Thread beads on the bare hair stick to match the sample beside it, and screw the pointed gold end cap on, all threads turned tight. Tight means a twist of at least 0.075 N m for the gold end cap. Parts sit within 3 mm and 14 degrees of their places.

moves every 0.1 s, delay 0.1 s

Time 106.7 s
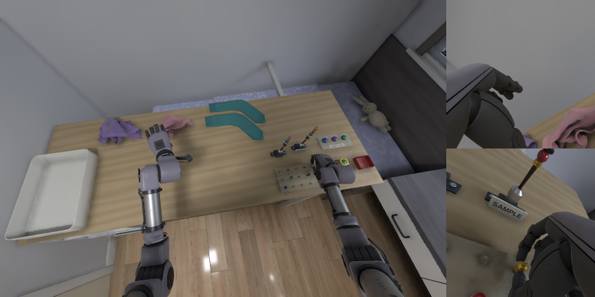C565 R619718329500600500514500599004t516532609i522559610m505544574r489540565l473538559e597646229 L432667342470582549531557424096t515512623i526395624m505394625r484394622l460398603e447656218

Rt500500499i500498498
Rt501502498i500497497m500500498r500500498l500500498
Rt501505497i500495496m500500497r500500497
R500495500m500500497l500500497
R500489500500499500500t501506498i500494498m500500497r500500497
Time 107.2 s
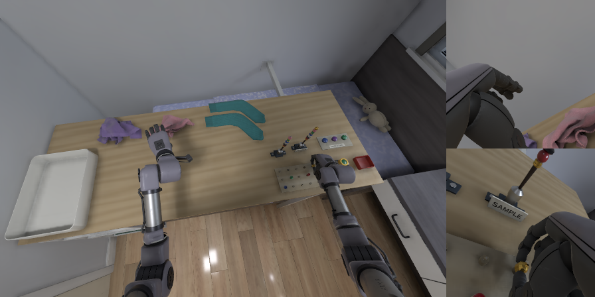C565 R619718329500600500514500599003t516532607i522557609m505544571r489540563l473538557e598646229 L432667342470582549531557424096t515512623i526395624m505394625r484394622l460398603e447656218

R499480500500496500500m500500497r500500497l500500498
R497473502500491500500t501506498m500500497l500500498
R491467505500481500500t501507498i500494497m500500497r500501497l500500498
R485464509500472500500m500500497l500501498
R481466511500468501500
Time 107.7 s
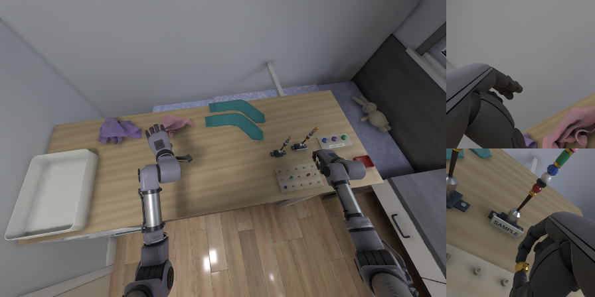C565 R616704331501600500489500599002t515533608i522557609m505544566r488541558l473538554e606640228 L432667342470582549531557424096t515512623i526395624m505394625r484394622l460398603e447656218

R478470512500466501500m500500497r500501498l500501498
R478474511500466501500
R479475512500466501500
R480475511499466501500i499493497m500501499r500501499l500501499
R480475511500465500500
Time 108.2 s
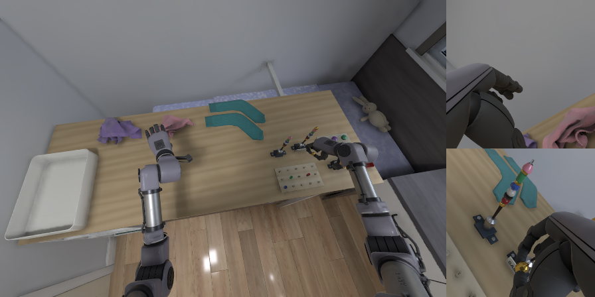C565 R605690336500600500435500576002t515533608i522557610m505544563r488542556l473539552e609635240 L432667342470582549531557424096t515512623i526395624m505394625r484394622l460398603e447656218

R479476511500465500500
R479477511499466501500
R479475511499466501500
R478474512500466500500
R474474513500466500500
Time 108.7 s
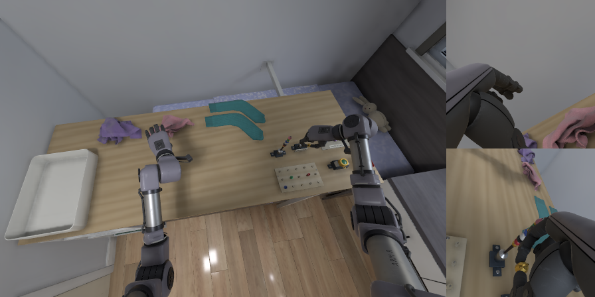C565 R595677342500600501403500524003t515533608i522556610m505545563r488543556l472540551e600630261 L432667342470582549531557424096t515512623i526395624m505394625r484394622l460398603e448656218

R470476515499467500500
R465481517499471500500
R463488518499477500500
R468496514499486500500
R477501511
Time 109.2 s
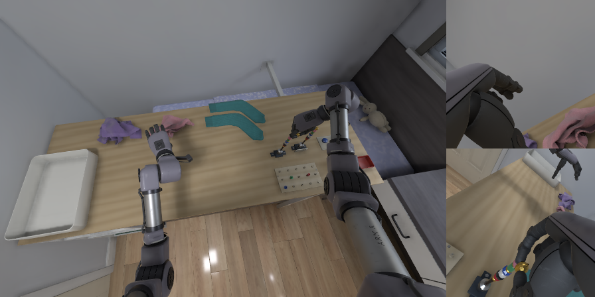C565 R578669350499600500402499479003t515533608i522556610m505545563r488543556l472540551e581621281 L432667342470582549531557424096t515512623i526395624m505394625r484394622l460398603e448656218

R489502505500500499500
R496501502
hold
hold
R501500497
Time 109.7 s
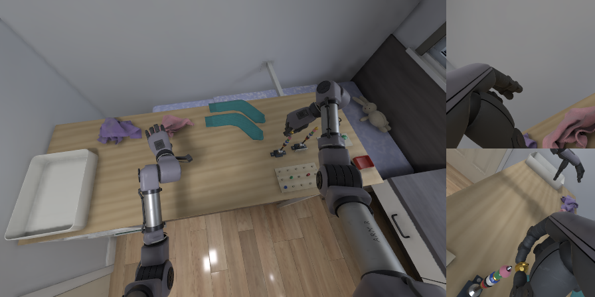C565 R575670351500600500402500479003t515533608i522556610m505545563r488543556l472540551e578620283 L432667342470582549531557424096t515512623i526395624m505394625r484394622l460398603e447656218

R501501494
R501502493
R500502496
R500503498
R500505499
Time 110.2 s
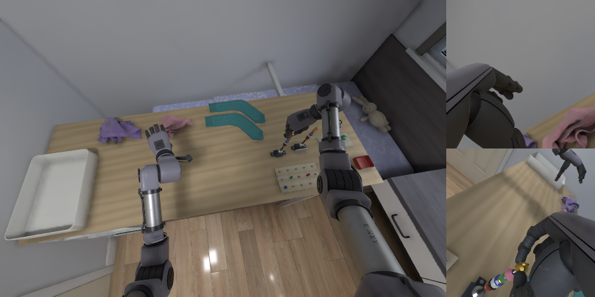C565 R575671349500600500402500479003t515533608i522556610m505545563r488543556l472540551e579623280 L432667342470582549531557424096t515512623i526395624m505394625r484394622l460398603e447656218

R501507500
R501507500
hold
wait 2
Rt502507497i499492495
R501501500500502500500t502510496i499489493
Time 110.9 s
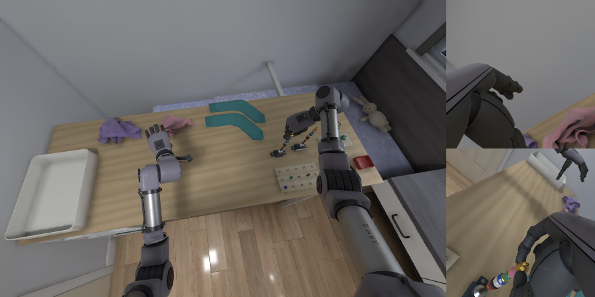C565 R575673349500600500402500479002t515533608i522556609m505545563r488543556l472540551e579623280 L432667342470582549531557424096t515512623i526395624m505394625r484394622l460398603e447656218

R501501500500511500500t502511495
R501501500500523500500
R502501501500537500500t503511496l500501499
R502501501500547500500
R502501500500553500500
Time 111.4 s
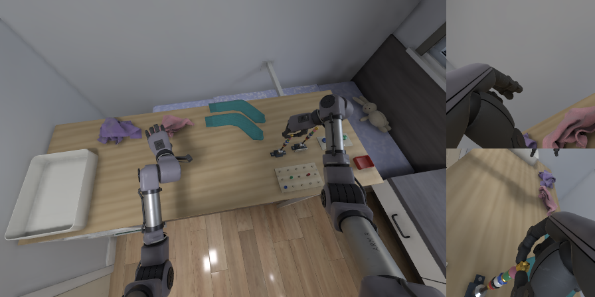C565 R576673349501600500403501526002t515534607i522556609m505545563r488543556l472540551e586633267 L432667342470582549531557424096t515512623i526395624m505394625r484394622l460398603e447656218

R501501500500555501500
R501501500501555501500
R501501500501555500500
R501501500501555500500
R502501500500555500500
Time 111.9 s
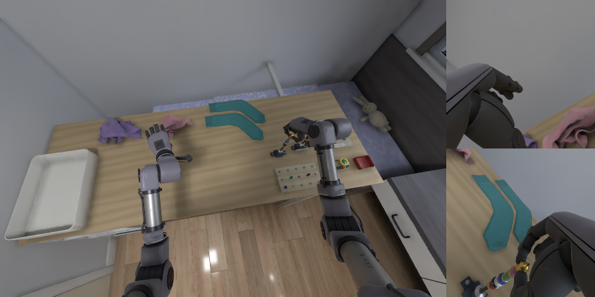C565 R576673349500600500467500594002t515534608i522556609m505545563r488543556l472541550e582646249 L432667342470582549531557424096t515512623i526395624m505394625r484394622l460398603e447656218

R502501500500554500500
R502501499500555499500
R501501499500555499500
R501501499500554499500
R501500499500555499500
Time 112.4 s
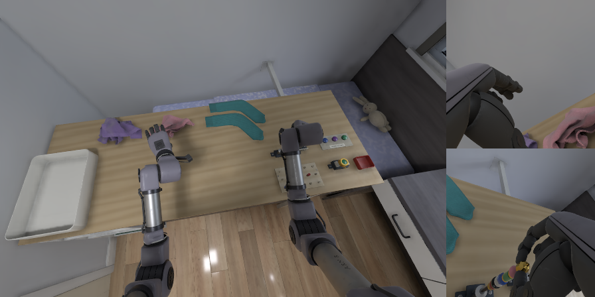C565 R576673349499600500559501581002t515533608i522556609m505545563r488543556l472541550e559649251 L432667342470582549531557424096t515512623i526395624m505394625r484394622l460398603e448656218

R501501499499554499500
R501501499499554499500
R500500499499554499500
R500501499499555499500
R500500499499551499500
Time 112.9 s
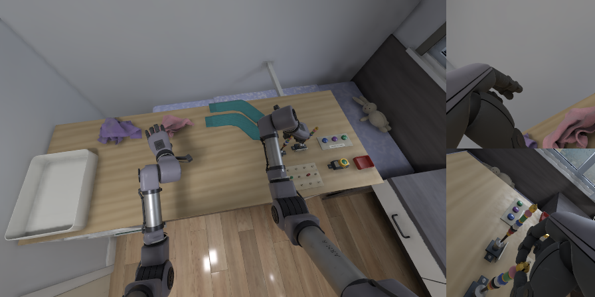C565 R576673348499600500600501498002t515533608i522555609m505545563r488543556l472541550e548639268 L432667342470582549531557424096t515512623i526395624m505394625r484394622l460398603e448656218

R500500499500533499500
R501500499500513500500
hold
hold
Rt503508496i499492496
R500501499500499500500t501503499i500497499
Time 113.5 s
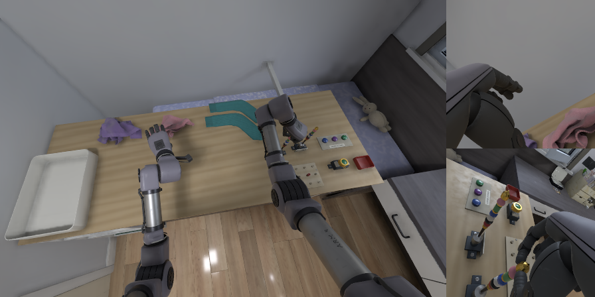C565 R576673348500600500595500469002t515533608i522555609m505545563r488543556l472541550e548633275 L432667342470582549531557424096t515512623i526395624m505394625r484394622l460398603e447656218

R501500499500497500500t500499500i500501500
R501499498500491500500
R501500499500474500500
R501501500500455500500t500500499i500501500
R501501500500446500500t500498500i500503500
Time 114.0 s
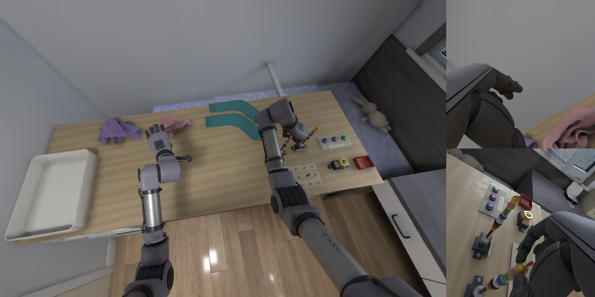C565 R576673348499600500600501504005t515531608i522557609m505545563r488543556l472541550e548640267 L432667342470582549531557424096t515512623i526395624m505394625r484394622l460398603e447656218

R502500500500444500500t500496500i501505500
R501499501501444500500t500496500
R500499502501444500500t500499500i500503500m500499504r500498504l500498503
R500499502501443500500t500502500i500502500m500498507r500499505l500499504
R500499502501444501500t501502500m500498507r500499505l500499504
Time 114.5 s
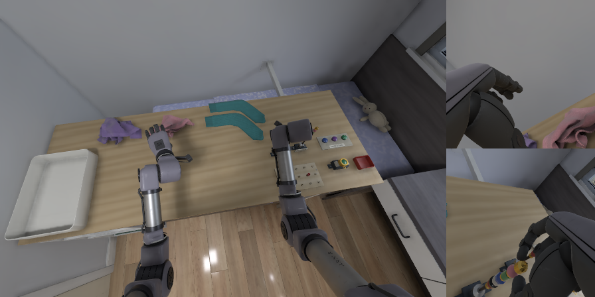C565 R577673348500600499550501586010t515528608i522563609m505543567r488541559l472539553e561650250 L432667342470582549531557424096t515512623i526395624m505394625r484394622l460398603e447656218

R500499502501444501500m500500506r500499505l500499505
R499499502501443501500m500501504r500499505
R498499502501443501500m500501503r500499504l500499504
R498499501500444501500
R499499501500444501500
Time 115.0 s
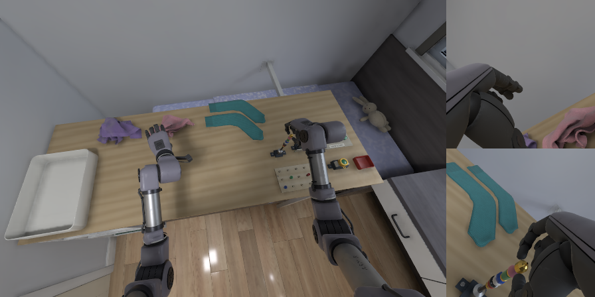C565 R576673349501600499455501589010t515529608i522563609m505544574r489540566l473538559e584644251 L432667342470582549531557424096t515512623i526395624m505394625r484394622l460398603e447656218

R499498501500443502500
R498498501500444502500
R498498500500444501500
R498499500500443501500
R498499500500446501500
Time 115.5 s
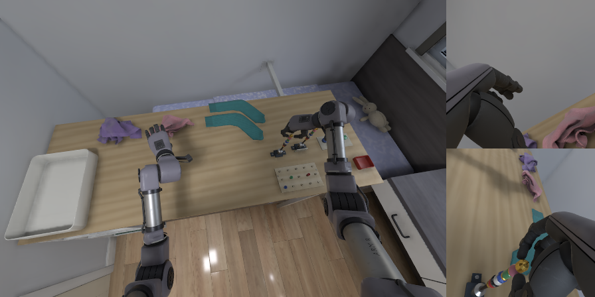C565 R576673349501600501400501510010t515529608i522563609m505544574r489540566l473538559e584630272 L432667342470582549531557424096t515512623i526395624m505394625r484394622l460398603e447656218

R498498500499466501500
R498498499499486500500
hold
hold
Rt500502500i500499500
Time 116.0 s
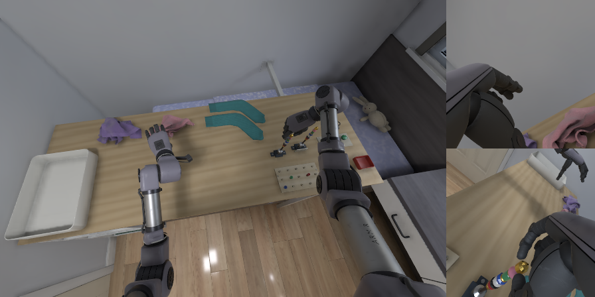C565 R575673349500600500402500479010t515529608i522563609m505544574r489540566l473538559e579623280 L432667342470582549531557424096t515512623i526395624m505394625r484394622l460398603e447656218

R499500500t500505500i500495500
hold
Ri500495500
Rt500498500i499495500
R499500500500503500500t500498500i500500501
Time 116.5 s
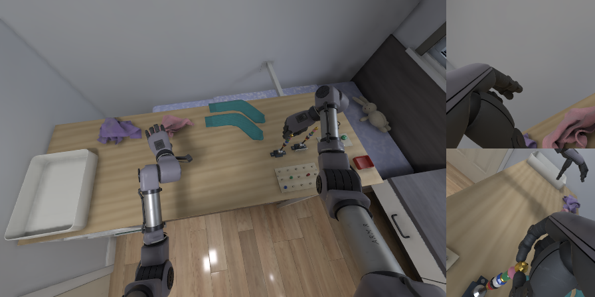C565 R582667345500600500402500479004t515532609i522558610m505544574r489540566l473538559e586617276 L439662338470582549531557424096t515512623i526395624m505394625r484394622l460398603e455650214

R500501501500512500500t501504498i500497498m500500499r500500499l500500499
R501501501500523500500t501510496i499494496m500500497r500500497l500500497
R502500500500536500500t501510496i499492495
R501500500500547500500m500500497r500500497l500500498
R501500500500552500500t502510496i499490494m500500497r500500497l500500498
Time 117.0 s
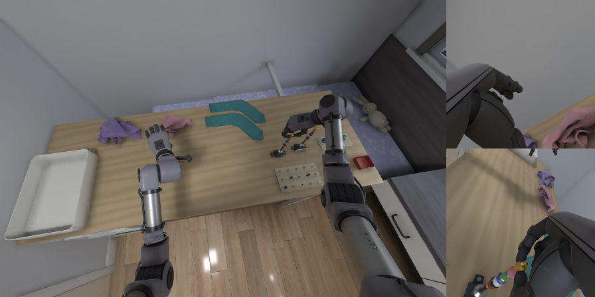C565 R575673349501600499404501528002t514533607i522557609m505544571r489540563l473538557e586633267 L432667342470582549531557424096t515512623i526395624m505394625r484394622l460398603e447656218

R501500500501554501500t503511496i499489494m500500497l500500498
R501500500501553501500m500500497r500500497l500500498
R502500500501554500500m500500497l500501498
R501500500500554500500m500500497r500501497l500501498
R501500500500554499500
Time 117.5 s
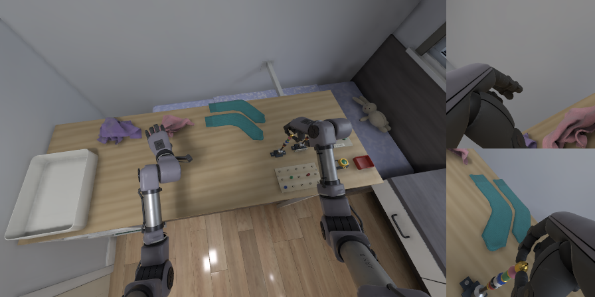C565 R576673349499600499467500595001t514534608i522556609m505544566r489540559l473539553e583646249 L432667342470582549531557424096t515512623i526395624m505394625r484394622l460398603e447656218

R502500499500554499500m500501497r500501498l500501498
R501500499500553499500
R501500499500553499500
R501500499500555499500t504511495r500501499l500501499
R501500499499555499500
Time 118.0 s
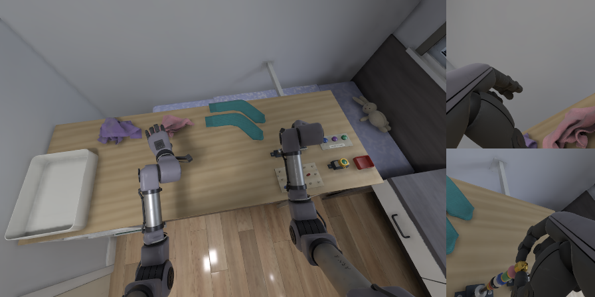C565 R576673348498600500558501581002t514534608i522556609m505545563r488542556l472540551e559650251 L432667342470582549531557424096t515512623i526395624m505394625r484394622l460398603e448656218

R500500499499555499500
R500500499499555499500
R500500499499553499500
R499499499499554499500
R499499499499551499500
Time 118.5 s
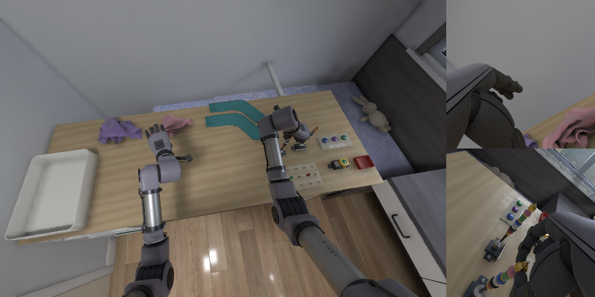C565 R576673348499600500600501498002t514533608i522556609m505545563r488542556l472540551e548639268 L432667342470582549531557424096t515512623i526395624m505394625r484394622l460398603e448656218

R500499499500533500500
R501499499500513500500
hold
hold
R501500500t502509496i499492495
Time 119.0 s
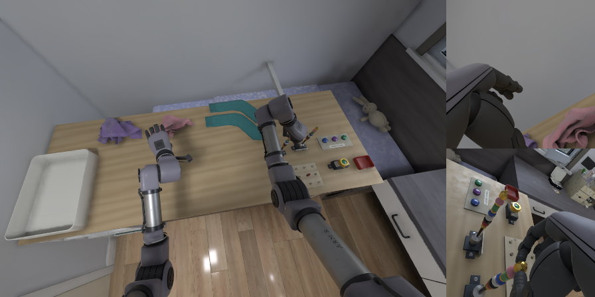C565 R576673348500600500595500468002t515533608i522556609m505545563r488542556l472540551e548633274 L432667342470582549531557424096t515512623i526395624m505394625r484394622l460398603e447656218

R501500500500498500500t501503499i500497499
R501500500500496500500t500499500i500501500
R500500500500491501500
R501501500500474501500
R501501500501455500500t500500499i500501500
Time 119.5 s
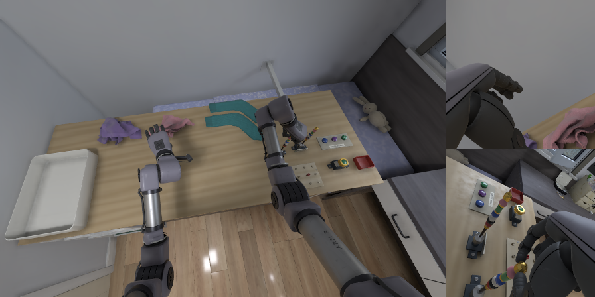C565 R576673348499600500599501485005t514531609i522558610m505545563r488542556l472540551e548636271 L432667342470582549531557424096t515512623i526395624m505394625r484394622l460398603e447656218

R501501500501445500500t500497500i500503500
R501500500500444500500t500496500i500504500
R501499502501444500500t500497500i500504499
R501500502501444500500t501500500i500503500m500499504r500499503l500499503
R501500501501444500500m500500506r500498506l500499504
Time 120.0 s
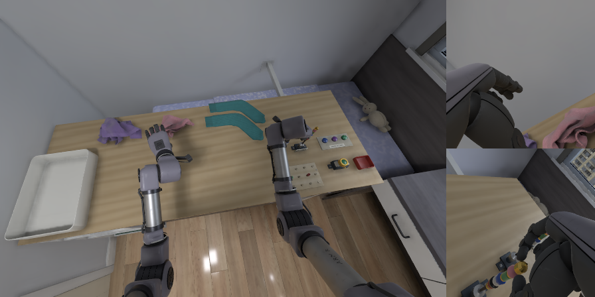C565 R577673348500600499566501575011t515528608i522563609m505544564r488542557l472540551e557649252 L432667342470582549531557424096t515512623i526395624m505394625r484394622l460398603e447656218

R500499502501444500500m500500506r500498506l500499504
R499499503501445501500m500500506r500499506l500499504
R498499502500443501500m500499505r500500504l500499504
R499499501500444501500m500499504r500500503l500499504
R498499501500444502500m500500502
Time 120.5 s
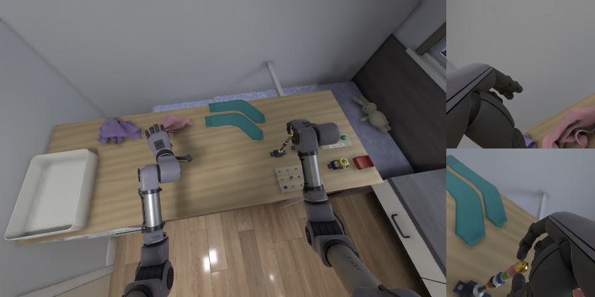C565 R576673349502600500473501596010t515529608i522563610m505543573r489540565l473538558e580647249 L432667342470582549531557424096t515512623i526395624m505394625r484394622l460398603e447656218

R498500501500444502500l500499501
R499499501500444502500
R499499501500444501500
R498498500500443501500
R497499500499443501500
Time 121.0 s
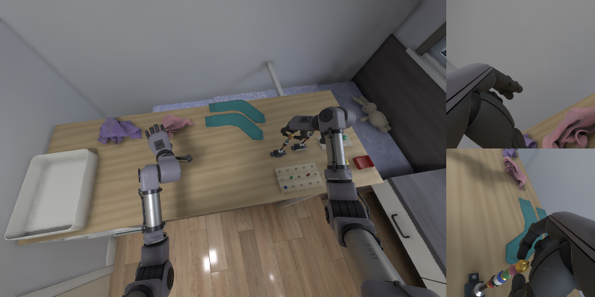C565 R576673349501600501404501529010t515529608i522563610m505544574r489540566l473537559e586633266 L432667342470582549531557424096t515512623i526395624m505394625r484394622l460398603e447656218

R498499500499448501500
R498498500499465501500
hold
R499500498499497500500
hold
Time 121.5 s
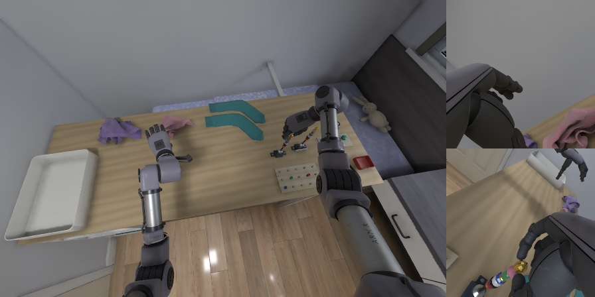C565 R575673349500600500402500479010t515529608i522563610m505544574r489540566l473537559e579623280 L432668342470582549531557424096t515512623i526395624m505394625r484394622l460398603e447656218

hold
hold
hold
Rt500504500i500497500
R501500500t500505500i499495500
hold
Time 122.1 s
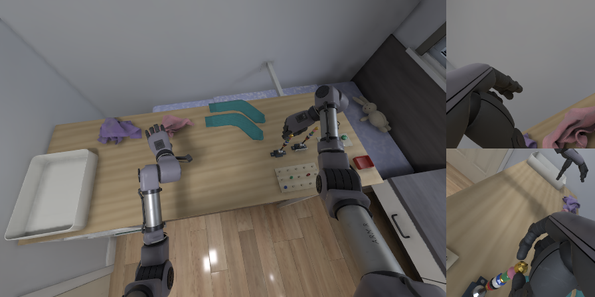C565 R575673349500600500402500479006t515531608i522561610m505544574r489540566l473537559e579622281 L432667342470582549531557424096t515512623i526395624m505394625r484394622l460398603e447656218

R500500500500501500500t500498500i499495500
Rt500498500i500499500
R500500500500502500500t501504498i500496498m500500499r500500499l500500499
R501500500500511500500t501509496i499493495m500500497r500500497l500500497
R501500500500523500500
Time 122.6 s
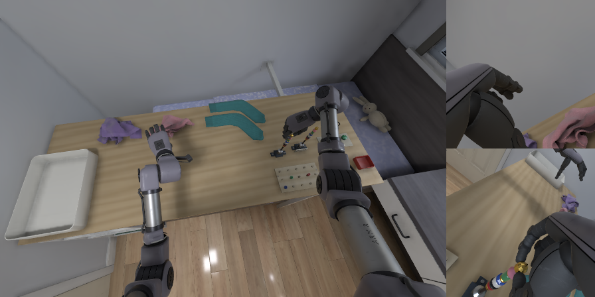C565 R575673349500600500401500486003t515532608i522557609m505544573r489540564l473537558e580624279 L432667342470582549531557424096t515512623i526395624m505394625r484394622l460398603e447656218

R501500500500537500500t501508497i499492496m500500497r500500497l500500497
R501500501500547500500t502509497i499492496m500500497r500500497l500500498
R501500500500552500500t502510496i499491495m500500497l500500498
R502499500501553500500t503511496i499490495m500500497r500500497l500500498
R502499500501553500500m500500497l500501498
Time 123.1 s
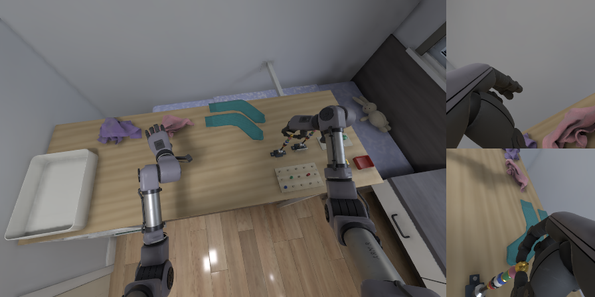C565 R576673349501600499421501561001t514534608i522557609m505544568r489540560l473537554e588639258 L432667342470582549531557424096t515512623i526395624m505394625r484394622l460398603e447656218

R502500500501554501500m500500497r500501497l500501498
R501500500500555501500i499489494m500500497l500501498
R502500500500554500500
R502500500500554499500t503510495m500501498r500501499l500501499
R502500499500554499500
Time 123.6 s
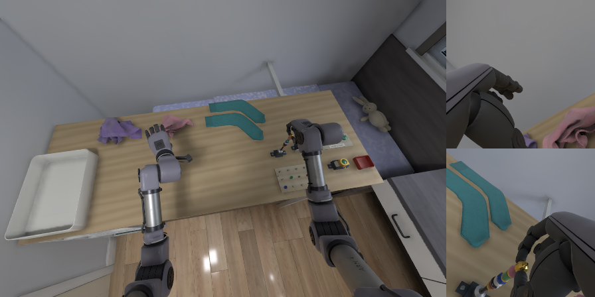C565 R576673349499600500505500600002t514534608i522557609m505544564r488541557l473539552e573649247 L432667342470582549531557424096t515512623i526395624m505394625r484394622l460398603e447656218

R502500499500555499500
R502500499499555499500r500501499l500501499
R501499499499553499500
R501499498500553499500
R501499498500554499500
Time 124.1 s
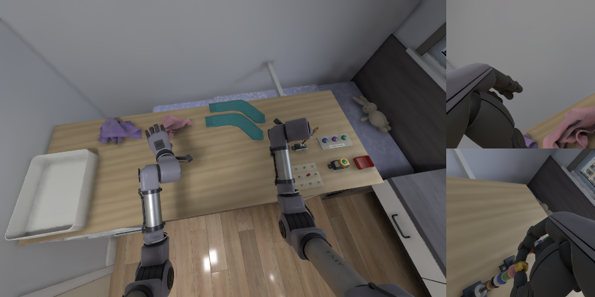C565 R576673348499600500585501553002t515533608i522556609m505545563r488543556l472540550e553647256 L432667342470582549531557424096t515512623i526395624m505394625r484394622l460398603e448656218

R501500498499554499500
R500500498499553499500
R500499498500551499500
R500499498500532500500
R501499499500513500500
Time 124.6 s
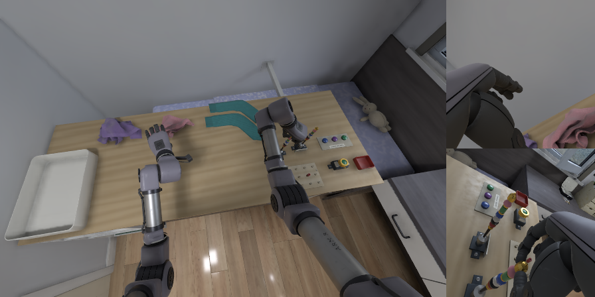C565 R576673348500600500596500471002t515533608i522556609m505545563r488543556l472540550e548634274 L432667342470582549531557424096t515512623i526395624m505394625r484394622l460398603e448656218

hold
hold
Rt502509496i499493495
R501500499t501503499i500497499
R501500499500497501500t500499500i500501500
R501500499500491501500
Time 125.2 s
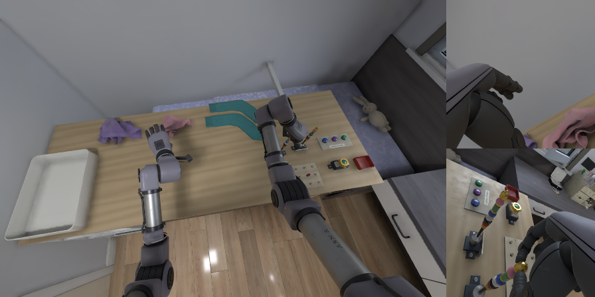C565 R576673348500600499595500470004t515532609i522557610m505545563r488543556l472540550e548633274 L432667342470582549531557424096t515512623i526395624m505394625r484394622l460398603e447656218

R501501500501473501500
R501501500501454500500t500500499i500501500
R501501500501445500500t500498500i500503500
R502500501500442500500t500495500i500505500
R501500502501443500500t500496500
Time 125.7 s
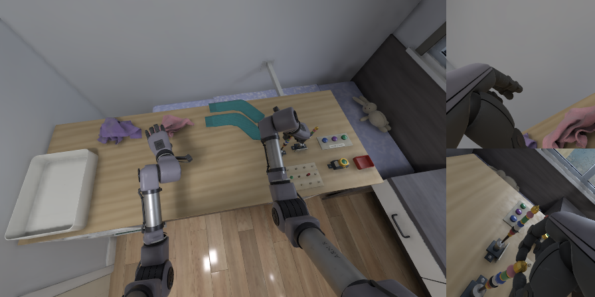C565 R577673348499600499591501542009t515529608i522560610m505545563r488543556l472540550e551645259 L432667342470582549531557424096t515512623i526395624m505394625r484394622l460398603e447656218

R501500502501444500500t500499500i500503500m500499503r500499503l500499503
R500500501501443500500t500502500m500499507r500499505l500499504
R500499502501443500500m500498507r500499506l500499504
R499498502501443501500t501502500m500500506r500499506l500499505
R499498502501444501500m500500504r500499505l500499504
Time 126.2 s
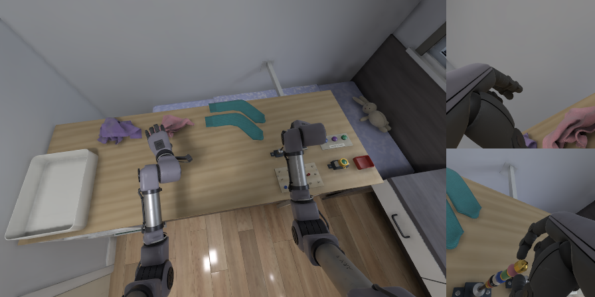C565 R577673349501600499513501599009t515529608i522563610m505543571r489541562l473539555e570649248 L432667342470582549531557424096t515512623i526395624m505394625r484394622l460398603e447656218

R498499502501443502500m500501503l500499504
R498499501501443502500m500500502r500499502
R498499501501443502500
R498498501501443501500
R498498501500444501500
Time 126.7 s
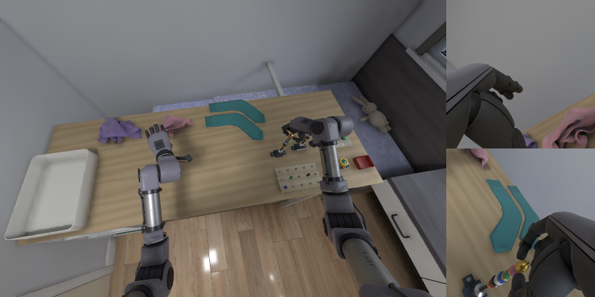C565 R576673349501600500424501565009t516530608i522563610m505543574r489540566l473538559e588639257 L432667342470582549531557424096t515512623i526395624m505394625r484394622l460398603e447656218

R498498500500443501500
R498499500500444501500
R498499500500448501500
R497498500500466501500
R498498500499485501500
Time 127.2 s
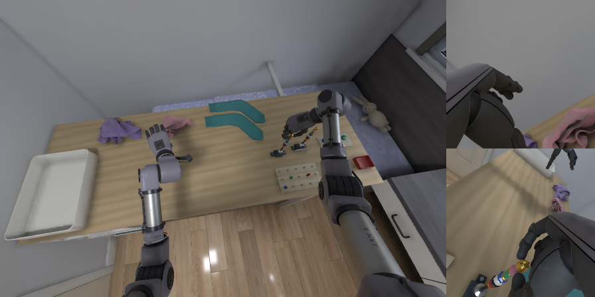C565 R575673349500600501402500482009t516530608i522563610m505543574r489540566l473538559e580623279 L432667342470582549531557424096t515512623i526395624m505394625r484394622l460398603e448656218

R500501498499497500500
R500500499
hold
Rt500501500i500498500
R500500501t500505500i500495500
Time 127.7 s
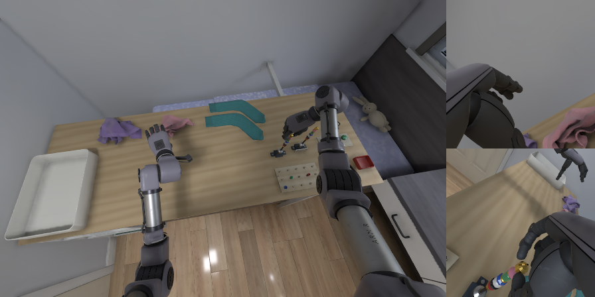C565 R575673349500600500402500479009t516530608i522563610m505543574r489540566l473538559e579623280 L432667342470582549531557424096t515512623i526395624m505394625r484394622l460398603e447656218

Ri500495500
Rt500501500i500495500
R499500500t500498500i500495500
Rt500502498i500496498
R500500500500502500500t501508496i500494495m500500497r500500497l500500497
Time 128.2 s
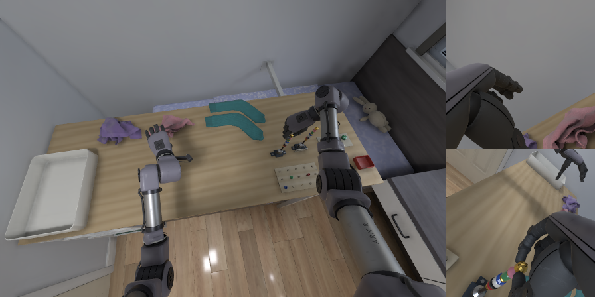C565 R575673349500600500402500479004t516531609i522557610m505543574r489540566l473538559e579622281 L432667342470582549531557424096t515512623i526395624m505394625r484394622l460398603e447656218

R501500501500512500500t501508497i500496497
R501500501500523500500m500500497r500500497
R501500501500537500500m500500497r500500497l500500498
R501500501500548500500i500495498m500500497l500500498
R501500500500552500500t501506498m500500497r500500497l500500498
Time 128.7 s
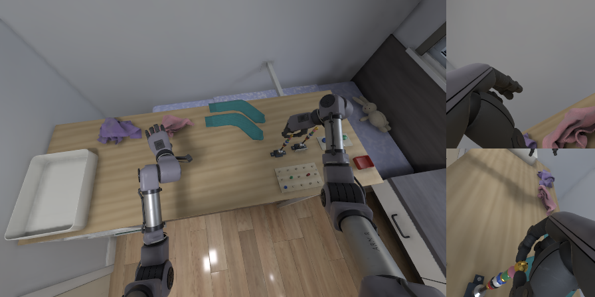C565 R576673349500600500404501528003t515533608i522557609m505543569r489540561l473538555e586633267 L432667342470582549531557424096t515512623i526395624m505394625r484394622l460398603e447656218

R501500500500554500500t501507498i499493497m500500497r500501497l500501498
R501500501501554500500t501508497i499492496m500500497l500501498
R501500501501554500500t501509496i499491495m500500497r500501498l500501498
R501500500501553500500t502511495i499491494r500501498l500501498
R502499500500553500500t503512495i499490494m500501498
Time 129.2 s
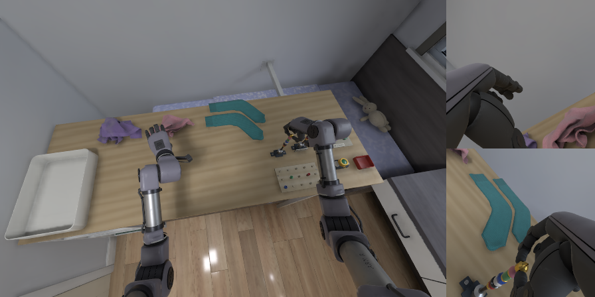C565 R576673349500600500468500595002t514533608i522556609m505543564r488541557l473539552e582646249 L432667342470582549531557424096t515512623i526395624m505394625r484394622l460398603e447656218

R502499500500553500500r500501499l500501499
R502499500500555500500m500501499r500501499l500501499
R502499499500555499500r500501499
R502499499499554499500
R501499499499554499500
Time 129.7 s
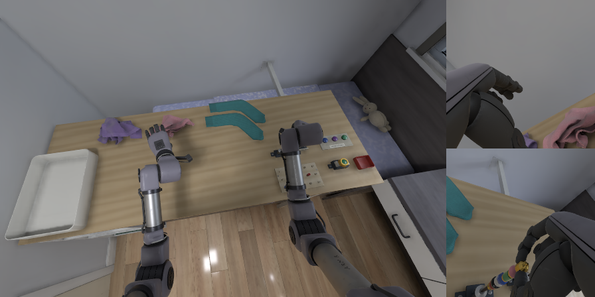C565 R576673348499600500560501580002t514534608i522556609m505545563r488543556l472540551e559649251 L432667342470582549531557424096t515512623i526395624m505394625r484394622l460398603e448656218

R501499499499553499500
R501499499500554499500
R501499499500553499500
R500499498499554499500
R500499499499551499500
